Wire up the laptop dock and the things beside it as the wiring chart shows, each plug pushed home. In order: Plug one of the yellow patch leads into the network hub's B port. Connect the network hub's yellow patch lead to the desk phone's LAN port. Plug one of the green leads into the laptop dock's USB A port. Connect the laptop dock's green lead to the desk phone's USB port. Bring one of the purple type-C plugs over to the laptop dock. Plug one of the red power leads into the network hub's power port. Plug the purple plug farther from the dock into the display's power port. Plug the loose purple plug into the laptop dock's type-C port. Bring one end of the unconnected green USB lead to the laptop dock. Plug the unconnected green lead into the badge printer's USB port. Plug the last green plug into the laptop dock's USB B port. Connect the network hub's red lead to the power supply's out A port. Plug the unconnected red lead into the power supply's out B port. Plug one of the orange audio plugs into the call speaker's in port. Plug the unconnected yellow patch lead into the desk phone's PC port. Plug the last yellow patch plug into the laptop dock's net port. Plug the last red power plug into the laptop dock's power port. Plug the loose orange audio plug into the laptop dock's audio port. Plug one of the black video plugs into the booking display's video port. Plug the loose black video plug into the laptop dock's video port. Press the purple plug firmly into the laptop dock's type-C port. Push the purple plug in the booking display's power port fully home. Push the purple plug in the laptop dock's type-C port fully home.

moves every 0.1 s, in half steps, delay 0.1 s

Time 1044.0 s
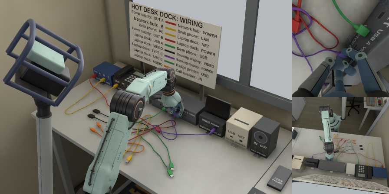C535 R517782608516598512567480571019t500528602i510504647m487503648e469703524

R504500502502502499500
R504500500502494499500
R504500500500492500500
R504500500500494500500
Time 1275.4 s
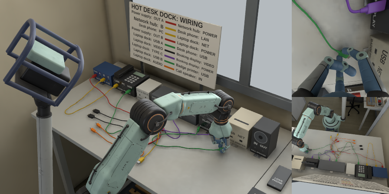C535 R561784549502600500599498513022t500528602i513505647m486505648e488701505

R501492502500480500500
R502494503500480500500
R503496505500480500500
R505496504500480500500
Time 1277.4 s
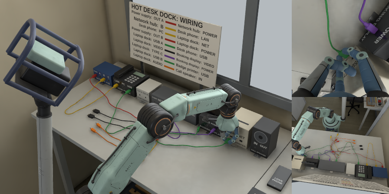C535 R570781556503600505567495574022t500528602i513506647m486504648e494708508

hold
R500500500
hold
hold
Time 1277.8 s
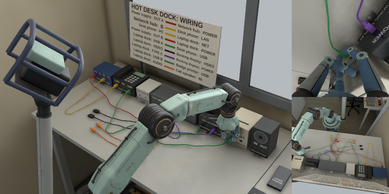C535 R570781557503600505567494574022t500528602i513506647m486504648e495709508

hold
hold
hold
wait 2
R501498502497496499500
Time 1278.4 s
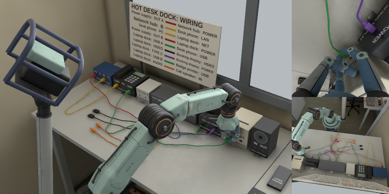C535 R570781557503600505567494574022t500528602i513506647m486504648e495709508

R499498503495494499500
R499500503494494497500
R499500503493494495500
R501500502493492495500
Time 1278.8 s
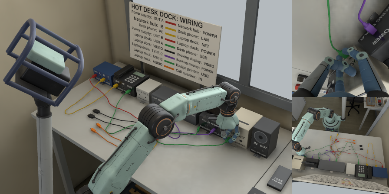C535 R570780557505600501564496577022t500528602i513506647m486504648e495710509

R501500502494492497500
R499500503494494497500
R499498503494494497500
R501498502496496498500
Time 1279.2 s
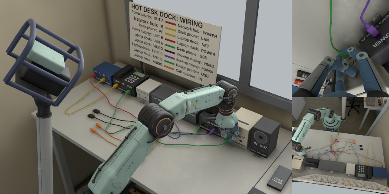C535 R571780558508600496559498580022t500528602i513507647m486504648e494711511

R500500500
R500500500i497499499m504502498
Rt500501500i494498498m508504496
Ri491497497m511505494
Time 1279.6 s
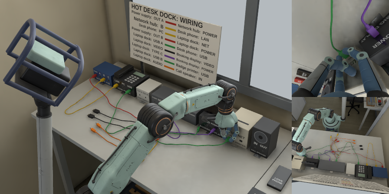C535 R571780558508600495558499581023t500528602i514507648m485505648e494711511

Rt500500497i487496495m514505492
Rt500499495i483495493m517504492
Rt500498494i479495489m518502492
hold
